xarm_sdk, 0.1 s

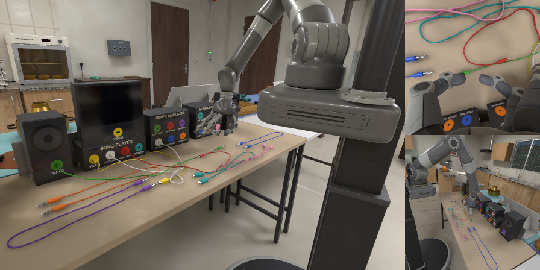R 431 -227 88, -1 15 -99, 49 86 12, 26, tips 0 -26 158, 30 125 157, 0 24 160, -30 124 157. Base. Camera -7 718 437, 47 -82 -32, -86 -51 4
arm.set_servo_cartesian([431.3, -227.1, 88.2, 172.9, -4.7, 150.9])
arm.set_gripper_position(147)
arm.move_thumb(0.0, -26.1, 157.9)
arm.move_index(30.3, 125.0, 156.5)
arm.move_middle(0.0, 23.6, 159.8)
arm.move_ring(-30.3, 124.3, 157.2)
base.move(0.0, 0.0, 0.0)

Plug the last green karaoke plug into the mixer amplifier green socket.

arm.set_servo_cartesian([434.5, -228.3, 91.0, 172.9, -2.5, 142.4])
arm.set_gripper_position(150)
arm.move_thumb(0.0, -26.7, 157.4)
arm.move_index(30.3, 124.4, 156.4)
arm.move_middle(0.0, 23.9, 160.0)
